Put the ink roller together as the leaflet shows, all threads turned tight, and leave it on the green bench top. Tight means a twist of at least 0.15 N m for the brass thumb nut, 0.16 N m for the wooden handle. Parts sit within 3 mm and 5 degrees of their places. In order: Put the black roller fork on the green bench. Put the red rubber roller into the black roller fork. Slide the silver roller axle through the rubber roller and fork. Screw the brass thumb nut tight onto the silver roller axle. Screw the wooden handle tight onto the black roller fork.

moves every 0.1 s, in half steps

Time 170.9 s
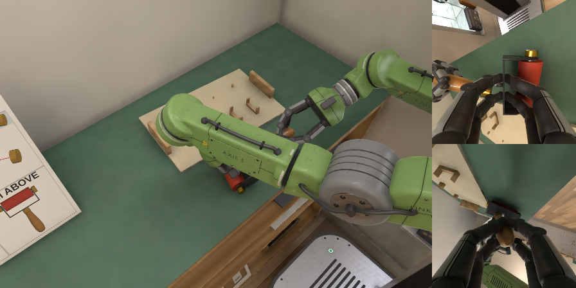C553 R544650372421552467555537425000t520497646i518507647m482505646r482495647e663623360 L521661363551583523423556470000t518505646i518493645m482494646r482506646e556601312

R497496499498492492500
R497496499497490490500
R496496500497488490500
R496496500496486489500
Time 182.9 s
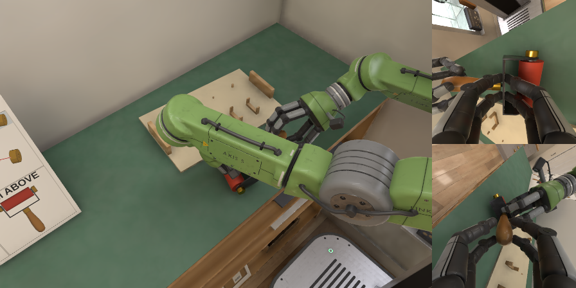C553 R540652371421553468442419509022t519481646i518519646m482519647r482481646e661619362 L521661363551583524423556470000t518505646i518493646m482494646r482506646e556601311

R502498499591438537500
R502500499590440535500
R502498499589440538500
R503498498591438537500
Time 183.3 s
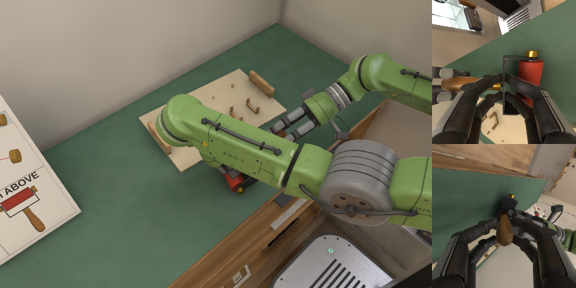C553 R540652371421553468478427435022t519481646i518519646m482519647r482481646e661622362 L521661363551583524423556470000t518505646i518493646m482494646r482506646e556601312

R502498499591440537500
R502500499591440537500
R502500499589440538500
R502498499589440538500
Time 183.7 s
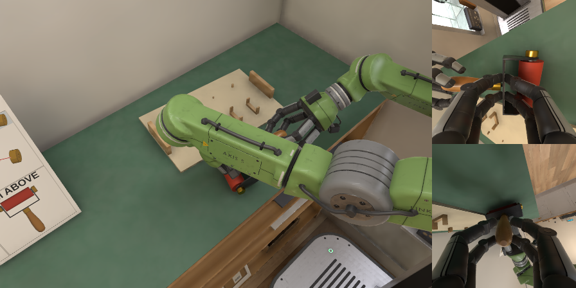C553 R540652371421553468529485405022t519481646i518519646m482519647r482481646e661624362 L521661363551583524423556470000t518505646i518493646m482494646r482506646e556601312

R503498498591440537500 Li500532479
R502500499591440537500
R499502498586442536500t500502500i500499500m500498500r500502500
R499500498557462522500t500505500i500496500m500495500r500504500
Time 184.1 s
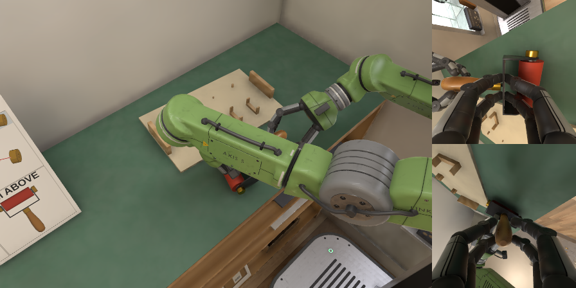C553 R540652371421552468560552439022t519481646i518519646m482519647r482481646e661626362 L521661363551583524423556470000t518505646i518493646m482494646r482506646e556601312

R502498499523484507500m500495500r500504500
Rt500505500i500496500m500495500r500504500
Rt500505500i500496500m500495500r500504500
Rt500505500i500496500m500495500r500504500
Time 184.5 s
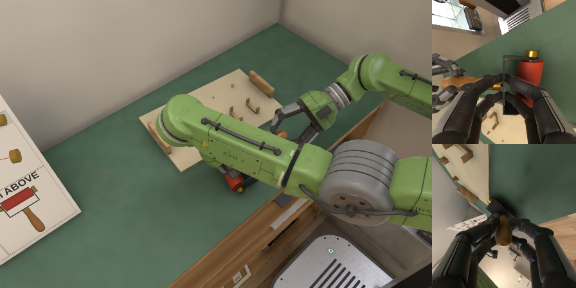C553 R540652371422553467562560449011t519488646i518515646m482513647r482486646e660626362 L521661363551583524423556470000t518505646i518493646m482494646r482506646e556601312

Rt500505500i500496500m500495500r500504500
Rt500505500i500496500m500494500r500504500
Rt500505500i500496500m500494500r500505500
Ri500496500r500505500
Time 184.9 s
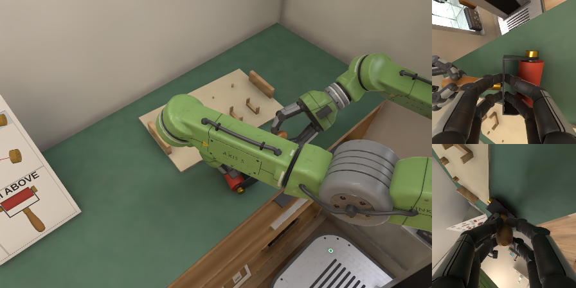C553 R540652371422553467562560449001t519493647i518510646m482508647r482490647e660626362 L521661363551583524423556470000t518505646i518493646m482493646r482506646e556601312

Ri500495500r500505500
Rt500504498i500496498m500494497r500504498
Rt500510495i500487494m500485492r500514493
Rt500517491i500478488m500476486r500522487
Rt499518490i500476486m500474484r500525485
Ri500476486m500475485
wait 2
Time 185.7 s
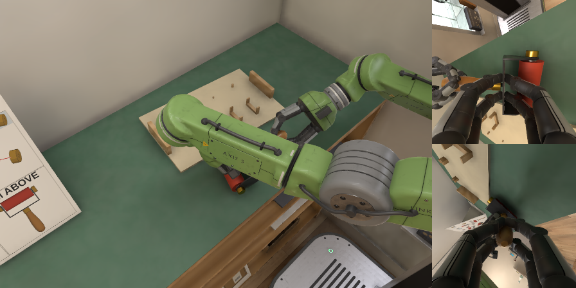C553 R540652371422553467562559449000t519497646i518507646m482504646r482493646e660626362 L521661363551583524423556470000t518505646i518493646m482493646r482506646e556601311

R503498498496504500500
R503498498467524487500
R503500498433546472500
R503498498414558464500
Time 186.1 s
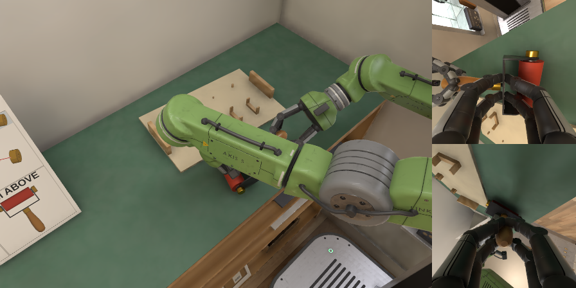C553 R540652371421553468556538426000t519497646i518507646m482504646r482493646e660625362 L521661363551583524423556470000t518505646i518493646m482493646r482506646e556601312

R503498498409562463500
R502498499407562464500
R504500500407562464500
R503498501408562461500
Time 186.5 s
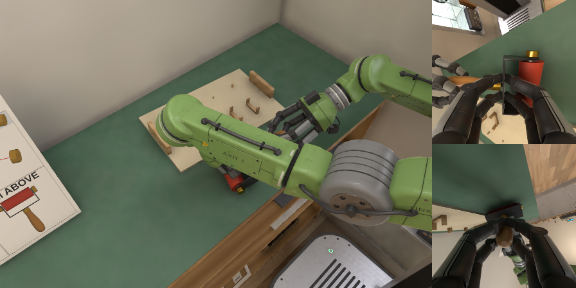C553 R540652371421553468516468407000t519497646i518507646m482504646r482493646e661624362 L521661363551583524423556470000t518505646i518493646m482493646r482506646e556601312

R502498499408560461500
R503498498409560463500
R503498498409562463500
R503498498409562463500
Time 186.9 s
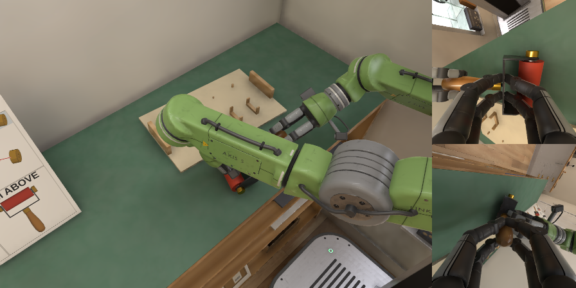C553 R540652371422553468465420452000t519497646i518507646m482504646r482493646e661622362 L521661363551583524423556470000t518505646i518493646m482493646r482506646e556601312

R503498498409562463500
R502498499409562463500
R503498501409562463500
R504498500407562464500
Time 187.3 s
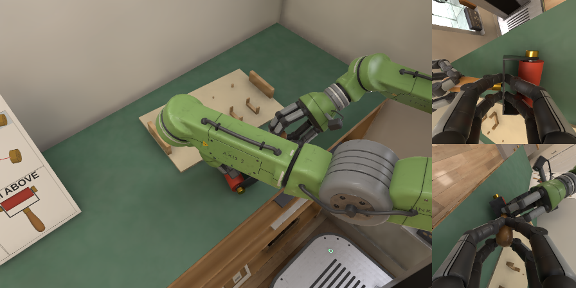C553 R540652371422553468438427530000t519497646i518507646m482504646r482493646e661619362 L521661363551583524423556470000t518505646i518493646m482493646r482506646e556601312

R503498498407562464500 Lm500534477r500466476
R503498498408562461500
R502498499409560463500
R503500501409562463500
